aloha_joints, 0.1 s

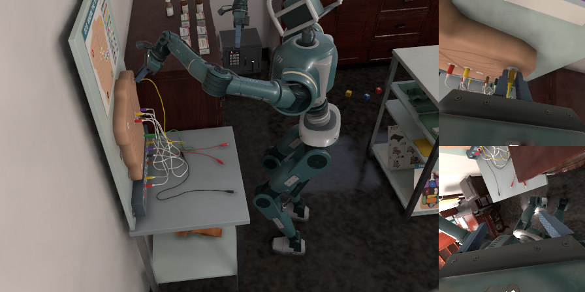R joints -25 131 53 120 -23 60 -142, 324 -88 1177, -5 60 -80, 17 -79 -59, 110. L joints 118 31 -106 77 74 -75 -113, 662 233 1164, 65 24 -72, 35 -94 1, 17. Torso joints 381. Base. Camera -22 1460 2028, 21 -71 -68, -97 -24 -4
[2.065, 0.546, -1.855, 1.338, 1.287, -1.312, -1.965, 0.15, -0.445, 2.289, 0.922, 2.088, -0.406, 1.042, -2.483, 1.00, 0.381, 0.000, 0.000, 0.000]

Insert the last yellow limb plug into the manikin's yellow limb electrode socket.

[2.066, 0.553, -1.854, 1.349, 1.287, -1.309, -1.970, 0.23, -0.445, 2.289, 0.922, 2.088, -0.406, 1.042, -2.483, 1.00, 0.381, 0.000, 0.000, 0.000]
